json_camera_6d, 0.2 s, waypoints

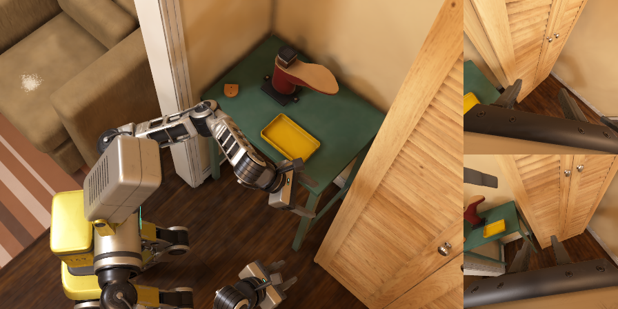R 136 297 1296, 66 -15 74, 58 73 -37, 40. L 202 113 1307, 77 39 51, -16 88 -44, 73. Base. Camera 2399, -1 -45 -89
{"right": {"position": [0.136, 0.297, 1.296], "rotation": [0.482, -0.670, -0.565, 0.579, 0.727, -0.368], "gripper": 0.040}, "left": {"position": [0.202, 0.113, 1.307], "rotation": [0.621, -0.255, -0.741, -0.161, 0.884, -0.439], "gripper": 0.073}, "base": [0.000, 0.000, 0.000]}

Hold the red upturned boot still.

{"right": {"position": [0.136, 0.296, 1.297], "rotation": [0.476, -0.672, -0.568, 0.587, 0.723, -0.364], "gripper": 0.040}, "left": {"position": [0.202, 0.112, 1.308], "rotation": [0.613, -0.260, -0.746, -0.170, 0.878, -0.446], "gripper": 0.073}, "base": [0.106, 0.011, 0.207]}
